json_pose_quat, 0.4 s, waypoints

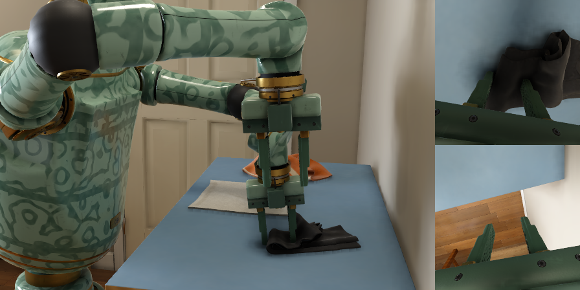R 548 -283 1011, 9 0 -100, 100 -1 9, 43. L 524 -34 817, 11 3 -99, 98 16 11, 46. Base. Camera 591 -1036 1217, -19 96 -21, 98 19 1
{"right": {"position": [0.548, -0.283, 1.011], "rotation": [0.031, 0.709, 0.704, 0.029], "gripper": 0.043}, "left": {"position": [0.524, -0.034, 0.817], "rotation": [0.032, 0.647, 0.761, 0.045], "gripper": 0.046}, "base": [0.000, 0.000, 0.000]}

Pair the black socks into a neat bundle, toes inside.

{"right": {"position": [0.549, -0.283, 1.011], "gripper": 0.044}, "left": {"position": [0.530, -0.033, 0.814], "rotation": [0.030, 0.647, 0.760, 0.045], "gripper": 0.020}, "base": [0.000, 0.000, 0.001]}
